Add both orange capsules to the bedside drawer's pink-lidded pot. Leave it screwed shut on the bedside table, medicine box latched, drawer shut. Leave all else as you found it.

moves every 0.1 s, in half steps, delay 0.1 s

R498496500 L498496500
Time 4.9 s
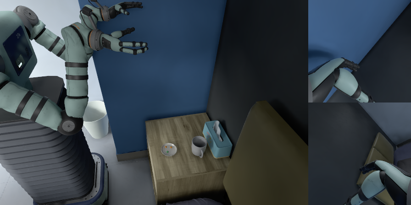C541 R486566405590498544543520412080t513490603i518589604m503590605e423626371 L477566482586498449450510414081t513510603i518411604m503411605e394635496

B495501500
B483503501
B468505502
L477490502 B456506503
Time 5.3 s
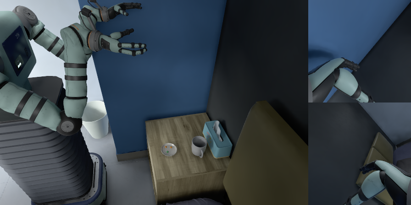C541 R481568405590499544544520412080t513490603i518589604m503590605e416626371 L472567482586499450450509414081t513510603i518411604m503411605e386635495

R475488501 B449507503
B449507503
B456507502
B467505502
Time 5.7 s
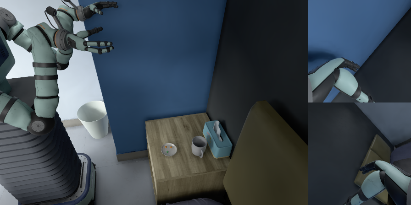C541 R454565406589497545545519413080t513490603i518589604m503590605e394626371 L444565482587497450451510414081t513510603i518411604m503411605e363635496

B482503501
hold
hold
hold
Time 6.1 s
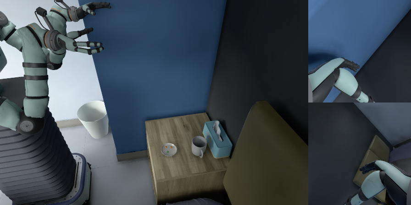C541 R453567406589499545545520413080t513490603i518589604m503590605e390626371 L442567483587498451451510413081t513510603i518411604m503411605e359635496

hold
hold
hold
hold
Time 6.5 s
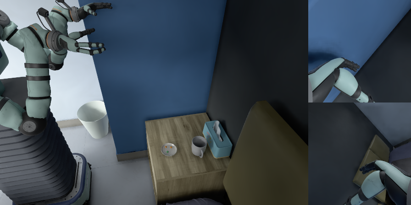C541 R452566406589498545545520413080t513490603i518589604m503590605e390626371 L441566483587498450451510413081t513510603i518411604m503411605e359635495

hold
hold
hold
E500490
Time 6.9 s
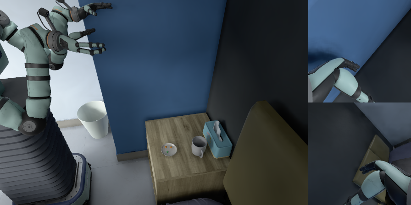C541 R453567406589499545545520413080t513490603i518589604m503590605e390626371 L442567483587498451451510413081t513510603i518411604m503411605e359635496

E500465
E500435
E500415
E500416
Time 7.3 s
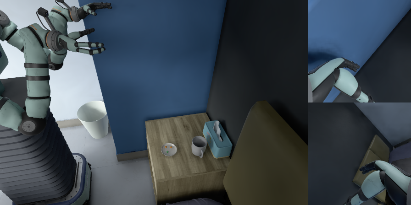C541 R452566406589498545545520413080t513490603i518589604m503590605e390626371 L442566483587498451451510413081t513510603i518411604m503411605e359635496

E500439
hold
hold
hold
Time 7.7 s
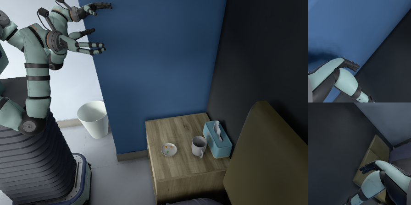C541 R452566406589498545545520413080t513490603i518589604m503590605e390626371 L442566483587498451451510413081t513510603i518411604m503411605e359635496

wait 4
Rt506504501i501504499m500501500
Rt527520502i504514493m500510498
Rt545548491i507525484m501526491
Rt541571473i509529477m501536482
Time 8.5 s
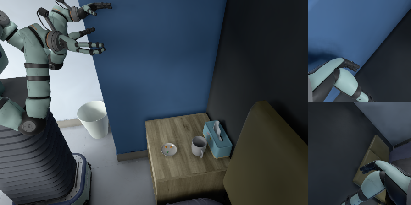C541 R452566406589498545545520413080t528499605i520595602m503595605e390626371 L442566483587498451451510413081t513510603i518411604m503411605e359635496

Rt522565469i508521481m501532479
Rt502544475i505513485
Rt498518488
Rt495508496
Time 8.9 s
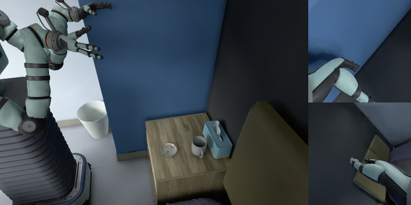C541 R452566406589498545545520413044t561568576i528619583m504631584e390626371 L442566483587498451451510413081t513510603i518411604m503411605e359635496

Rt497504498i500502497m501500500
R496500489504504493500i500498503m500495506 L495504493510504502500e499498526
R495502476510510482500i499493507m500490511 L491514484525510507500
R491506463519514469500 L487526477540516513500e494494556
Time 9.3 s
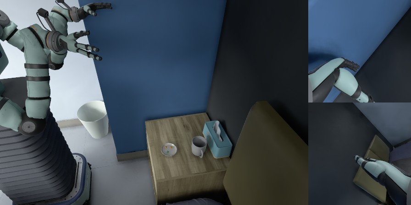C541 R452567404590494543543520412038t558573573i528619583m505629586e388628370 L442568481586502449449514415081t513510603i518411604m503411605e358635500

R490508453523516460500i499492507m500490509 L482534468552522517500e496486567
R485512454524510454500i498487509m500487509 L479538465558526516500e495482571
R479516463522500454500i498485510m500485510 L476540466561528513500e492476574
R473520472520492455500i500498502m500497502 L472540468561530511500e492470574
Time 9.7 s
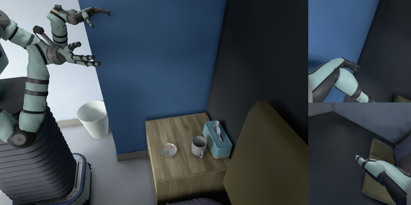C541 R450568395588465532541522412027t558574573i527609592m505618597e380635362 L439576475577529443436534432081t513510603i518411604m503410605e357633511

R472524480517484457500t499501500i499491505m500488506 L470540469559530510500e496466569
R471528484515476460500t497502499i498483506m500480508 L469540473558532506500
R470532486514472462500i497477508m500473509 L466540476558536504500
R470534487511468466500t501499500i500501499m500502499 L463540480559538502500
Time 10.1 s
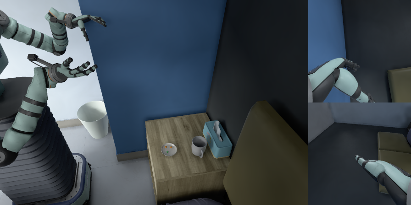C541 R443574390564432535560516422007t556575572i525592601m504598607e364640344 L431588468559563450420554474081t513510603i518411604m503410605e355624529

R472536488507464469500 L461538482557538500500
R474536486502462470500 L460538485556540497500
R474536486500462469500e482464433 L460538487554542495500
R476534487493462468500 L459536489551544492500
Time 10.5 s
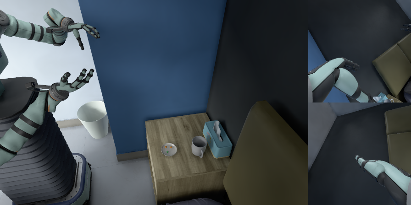C541 R437582388535418546581502442013t557574572i525596599m505603605e356635329 L423598465548581466421556522081t513510603i518411604m503410605e352615540

R479530485485462464500 L459536491549544490500
R482524490476464460500 L458536493548546488500
R483520494468466456500 L458536495544550487500
R485522501464470456500 L456538497538552484500
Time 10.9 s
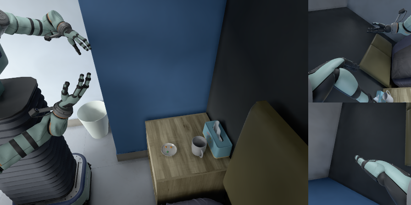C541 R431589386497422563590471468014t558574572i525597599m505604604e360623319 L414607463547586482440546566081t513510603i518411604m503410605e349607548

R488524510460474457500 L454540496535554481500
R492530517453478459500 L457546493518554481500
R497538522451480461500 L463552490497548483500e450522516
R502548527448482464500 L477556491471528492500
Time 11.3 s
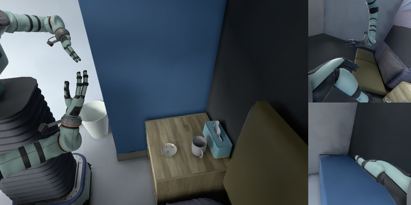C541 R428598389463453580579438500014t558574572i525597599m505604604e370615318 L405617462552583479478537590081t513510603i518411604m503410605e340606553

R507556532445484468500 L495558493450504504500
R513566535442484473500 L505558497444486515500
R518574539441486477500 L508556500442478522500
R520580541439488479500 L510556502444474525500
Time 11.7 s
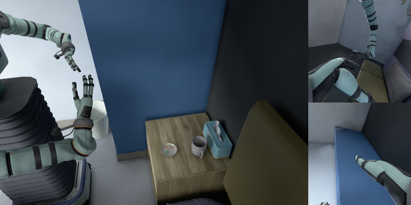C541 R430612395448492585563430533014t558574572i525597599m505604604e378610322 L404628460549573453479562575081t513510603i518411604m503410605e330617551

R522586541436490482500 L509556504447470528500
R523590546436494482500 L507558506451468530500
R525592546438496483500 L509558508453466531500
R525594548439498479500 L510556510455466531500
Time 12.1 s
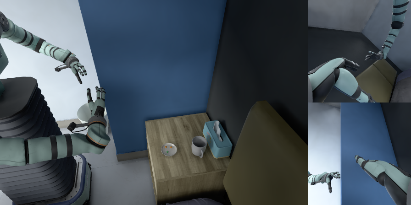C541 R435633404443538573550446567014t558574572i525597599m505604604e388605330 L407641460547560435450578537081t513510603i518411604m503410605e317634540

R526594551442502475500 L510556512455464531500
R530594551447508470500 L513556515456462534500
R530594551452510465500 L517554516460460534500
R534592554461516461500 L519550516462458535500
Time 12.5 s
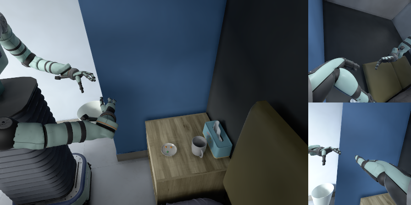C541 R442657415453573549544471585014t558574572i525597599m505604604e396603341 L410654462552549430427568493081t513510603i518411604m503410605e305646523

R537588559470522457500 L520548521464458535500e514504493
R534584562479528455500 L524548521466458536500e521506490
R529576563489534455500 L524544520467456538500e529506490
R524562558499536455500 L524538520467456538500
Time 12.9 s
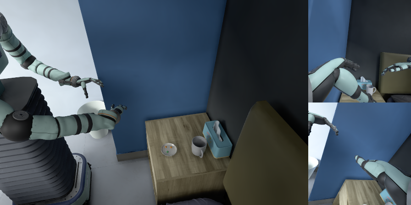C541 R451678427485593534549477584014t558574572i525597599m505604604e397609352 L415667467561544434421538452081t513510603i518411604m503410605e306648520

R517550553507538457500 L523534517469458540500
R509540545513542458500 L520530510470460543500
R501528535518542461500 L516524503472464543500
R492522519518544463500e386616556 L509518496475470540500
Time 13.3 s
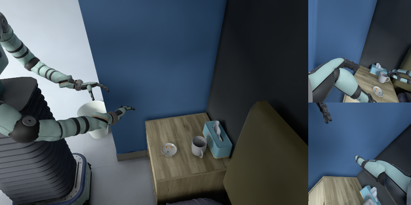C541 R457690439524590535560457567014t558574572i525597599m505604604e390624361 L420676471566549443435499424081t513510603i518411604m503410605e313649516

R483520503518546465500e401584555 L501514494481478533500
R469508500520544463500 L499506494489486522500
R460500498522544462500 L500500498496494511500
R458498493520540465500
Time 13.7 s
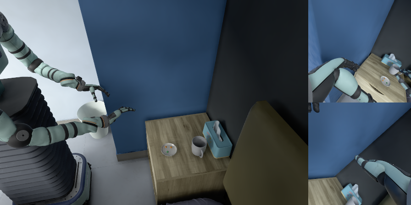C541 R454694442562572533562430536014t558574572i525597599m505604604e367644373 L421680470562557447454472416081t513510603i518411604m503410605e320649513

R463496492514530472500
R473496492508520481500
R487498493504510493500
R497498497502504498500 L498498498
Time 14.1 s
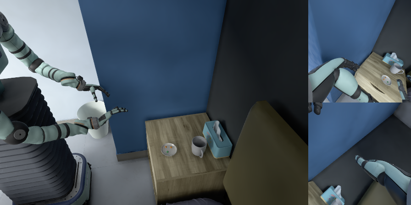C541 R448693440579556525553417518014t558574572i525597599m505604604e361647379 L422680471562557447454472416081t513510603i518411604m503410605e320649513

R499498496
hold
hold
hold
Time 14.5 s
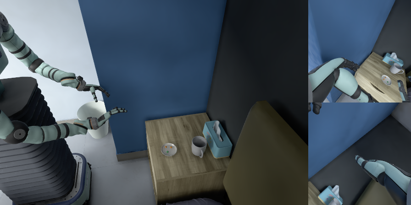C541 R449693440579556525554417517014t558574572i525597599m505604604e361647379 L422680470562558447454472416081t513510603i518411604m503410605e320649513

L498496500
R496494499 L498494500
L498494500
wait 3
R498502498 L498502500
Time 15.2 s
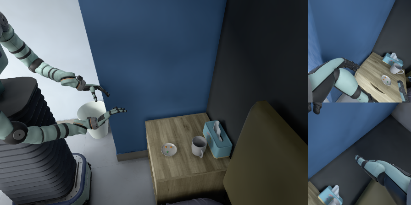C541 R448693440579556525554417517014t558574572i525597599m505604604e360647379 L421680471562558447454472416081t513510603i518411604m503410605e320649513

R497510497e502512498 L496510499e501512504
R498518500e503526495 L496518499e504522509
R498528500e504536493 L500526500e508530510
R500532500e504542493 L500532500e508536510
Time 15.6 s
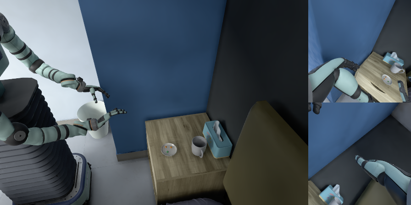C541 R448696440579556525554417517014t558574572i525597599m505604604e361650378 L421683470562558447454472416081t513510603i518411604m503410605e321652514

R500540500e506546493 L498540500e506540509
R498548500500500500500e507548497 L498546498e507544508
R498548500e506546499 L498550498500500500500e507544506
R498542500e505546495 L498542500e505542505
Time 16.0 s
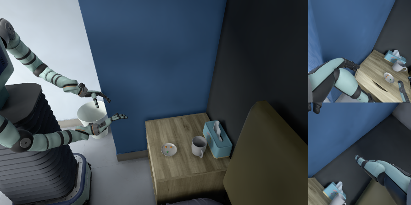C541 R448706440579557525554417517014t558574572i525597599m505604604e362660377 L421693470562558447454472416081t513510603i518411604m503410605e322660515

R498540500500500500500e504546493 L498538500e505542505
R498540498e504548493 L498540500e505544505
R498538498e504548493 L498540500e505544505
R498536500e502548492 L498536500500500500500e507542508
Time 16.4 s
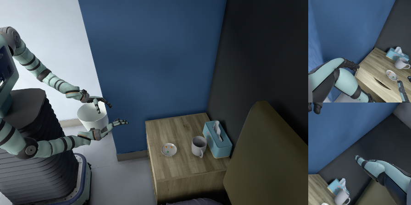C541 R448716440578557525554418517014t558574572i525597599m505604604e363670376 L421703470562558447454471416081t513510603i518411604m503410605e323670517

R498536500500500500500e504548493 L498536500e507544506
R498536500e504548493 L498536498e507544506
R498536500e502548492 L500536498e507544506
R498534500e502550492 L500534500500500500500e507544506
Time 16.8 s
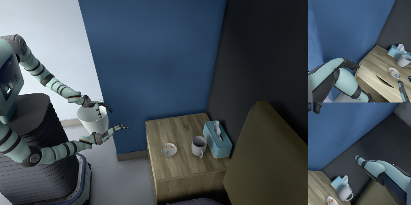C541 R448725440578557525555418517014t558574572i525597599m505604604e363681374 L421712470562558447454471416081t513510603i518411604m503410605e324680518

R498538500e504550493 L498538500e505546505
R498538500e504550493 L498538500e505546505
R498538500e504550493 L498538500e507546506
R498538500e504550493 L498538500e507546506
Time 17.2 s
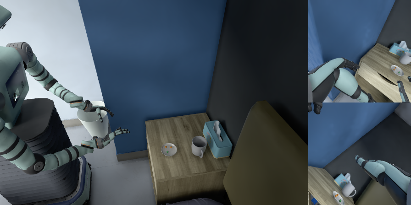C541 R447734440578557525555418517014t558574572i525597599m505604604e363693372 L421721470561558447454471416081t513510603i518411604m503410605e325690519

R500534500e502552492 L498536498e507548506
R500536498e502554492 L498536498e509548506
R498538498e502554492 L498538500e509550506
R498538500e502554492 L500538500500500500500e507550506
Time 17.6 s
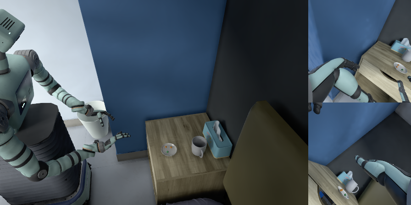C541 R448745440578557525555418517014t558574572i525597599m505604604e363707370 L421732470561558447454471416081t513510603i518411604m503410605e326704521

R498536500e504554493 L500536500e509550506
R500536500e504554493 L498538500e507550506
R500538500e503554495 L498538500e507552506
R498536500e501556494 L500536498e509552506
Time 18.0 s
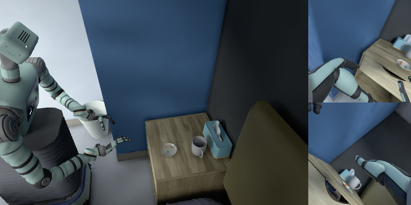C541 R448753440578557525555418517014t558574572i525597599m505604604e363716368 L421740471561558447454471416081t513510603i518411604m503410605e327712522

R498534500e501554494 L500536498e511552506
R500534500e501554494 L500534500e509550506
R500534500e501554494 L498534500500500498500e509552506
R500528498500500498500e499556494 L498528500e511552506
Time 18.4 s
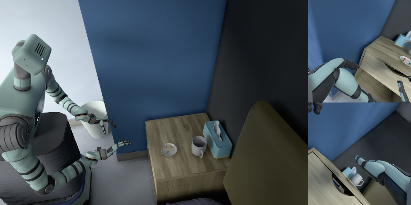C541 R448761440578557525555418517014t558574572i525597599m505604604e363729367 L421748470561558447454471416081t513510603i518411604m503410605e329724524

R500518498e498554491 L500520500e513554505
R500510500500500498500e499540496 L500512498500500498500e511540504
Re502520500 L500504498e509518504
R500496500
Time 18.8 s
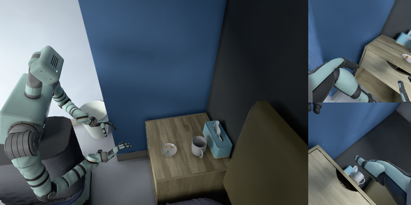C541 R448766440579557525554418517014t558574572i525597599m505604604e362741365 L421754470562558447454472416081t513510603i518411604m503410605e332735525

R498498500500500498500 L498498500
hold
hold
hold
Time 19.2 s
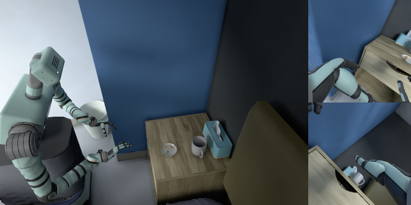C541 R448766440579556525553417517014t558574572i525597599m505604604e362740365 L421753470562557447454472416081t513510603i518411604m503410605e332735525

B501501502
B507503510
B512504516
B510503513
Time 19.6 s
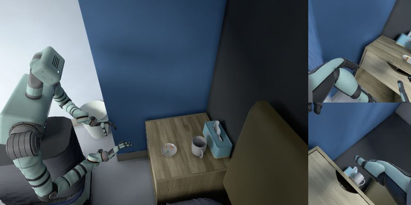C541 R449766444579556527553417518014t558574572i525597599m505604604e367740368 L422753474563557448456472415081t513510603i518411604m503410605e332735527

hold
L495494497500500498500
hold
hold
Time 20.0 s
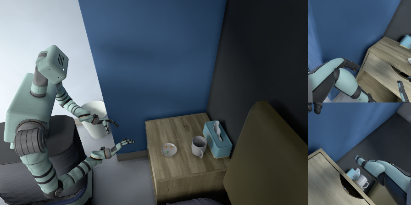C541 R451766447578556528553417519014t558574572i525597599m505604604e368740369 L423753476564557449457472414081t513510603i518411604m503410605e331735528

hold
hold
hold
hold
Lt515493502i501494498m500497500
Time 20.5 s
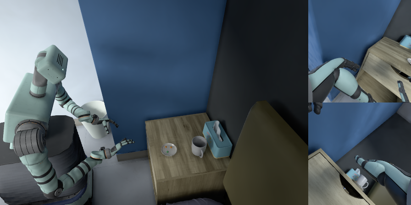C541 R451766447578556528553417519014t558574572i525597599m505604604e368740369 L423753476564557449457472414081t513510603i518411604m503410605e332735528

Lt540467497i502483491m500486497
Lt550441483i503476485m500473490
Lt534424466i504474480m500472488
Lt501430462i503482484m500475484
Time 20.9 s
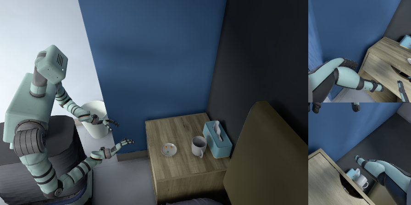C541 R451766447578556528553417519014t558574572i525597599m505604604e368740369 L423753476564557449457472414068t559473597i520393595m503391600e332735528

Lm500487490
Lt482477487i501497497
Lt491492496i500506504m500502501
Lt497499500i498524511m500517510
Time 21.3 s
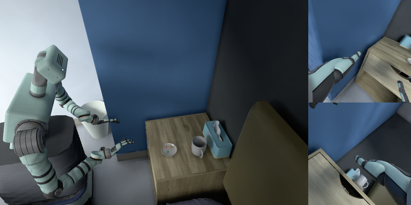C541 R451766447578556528553417519014t558574572i525597599m505604604e368740369 L423753476564557449457472414027t553417565i522382585m503374588e332735528

Lt501502502i497541507m501538512
Lt502503503i498542498m501546504
Lt503503502m501539495
Lm500521493
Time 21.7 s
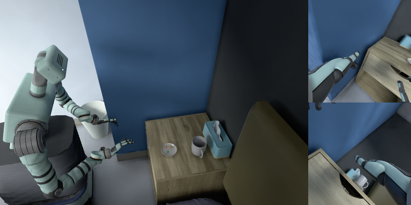C541 R451766447578556528553417519014t558574572i525597599m505604604e368740369 L423753476564557449457472414000t551417566i519426592m504416599e332735528

Li500503498
Lt502502500i500501499
R502500499
R518516492498502500500
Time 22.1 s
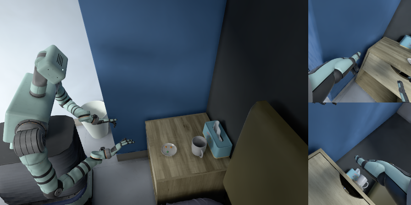C541 R451766447578556528553417519014t558574572i525597599m505604604e368740369 L423753476564557449457472414000t553419567i520432588m504429593e332735528

R537536484496504499500
R550548482496504499500
R556552483496504499500
R558544490496504499500
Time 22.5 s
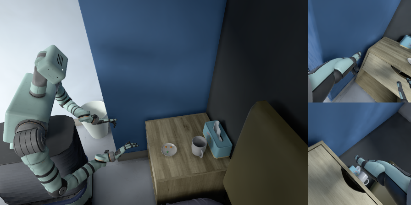C541 R459774444579556525552417519014t558574572i525597599m505604604e375740371 L423754476564557449457472414000t554420567i520432588m504429593e332735528

R558534498
R554528505
R551522509
R549520508
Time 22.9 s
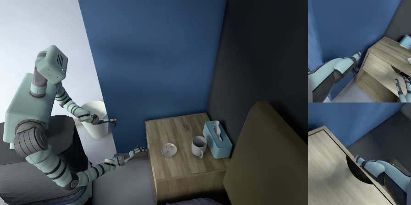C541 R472783443580555523552417520014t558574572i525597599m505604604e387738379 L423754476564557449457472414000t555420567i520432588m504429593e332735528

R546518507
R542516506
R537512507i499495502m500494502
R528502505i499491503m500490503
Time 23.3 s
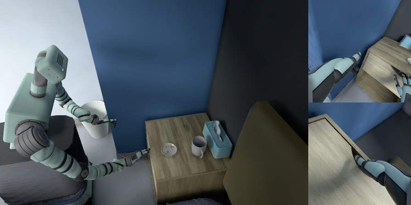C541 R484788445580555523552417520014t558574572i525597599m505604604e400733393 L423754476564557449457472414000t555420567i520432588m504429593e331735528

R516494502i499491503m500490503
R508490500i499491502m500489503
R504488501i499491502m500489502
R502490500i499491501m500489502
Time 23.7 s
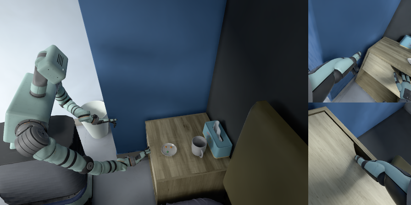C541 R487788446580556523552417520004t558574572i524588602m505593608e403731395 L423754476564557449457472414000t555420567i520432588m504429593e331735528

R500490498i499490501m500489501
Ri499491500m500489501
R499492498i498490500m500489500
Ri499500500m500490499
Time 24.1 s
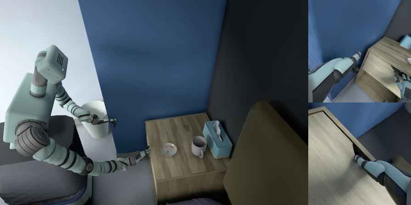C541 R488787446580556523552417520000t559573573i523576603m504579610e402732394 L423754476564557449457472414000t555420567i520432588m504429593e331735528

Ri500502500m500490499
R496496499m500490498
Rm500490498
Ri500498500m500500501
